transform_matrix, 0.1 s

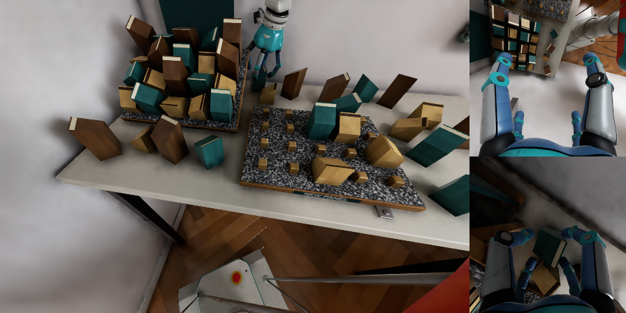R 630 -322 68, 25 6 -97, -68 -70 -21, 58, tips 0 -36 123, 36 0 123, 0 36 123, -36 0 123. L 448 14 515, 0 0 -100, -89 -45 0, 126, tips 0 73 123, 73 0 123, 0 -73 123, -73 0 123. Base. Head -23 50. Camera 148 -30 282, 59 -25 -77, -39 -92 0
right matrix: 0.692 -0.678 0.248 0.630 -0.709 -0.703 0.055 -0.322 0.137 -0.214 -0.967 0.068; gripper: 0.058; thumb: 0.000 -0.036 0.123; index: 0.036 0.000 0.123; middle: 0.000 0.036 0.123; ring: -0.036 0.000 0.123
left matrix: 0.451 -0.892 0.001 0.448 -0.892 -0.451 -0.001 0.014 0.002 0.000 -1.000 0.515; gripper: 0.126; thumb: 0.000 0.073 0.123; index: 0.073 0.000 0.123; middle: 0.000 -0.073 0.123; ring: -0.073 0.000 0.123
base: 0.000 0.000 0.000
head: -0.397 0.871

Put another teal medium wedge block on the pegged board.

right matrix: 0.693 -0.677 0.249 0.630 -0.708 -0.704 0.055 -0.322 0.138 -0.215 -0.967 0.042; ring: -0.035 0.000 0.123
left matrix: 0.453 -0.891 0.000 0.448 -0.891 -0.453 -0.001 0.014 0.001 0.000 -1.000 0.515
head: -0.396 0.870
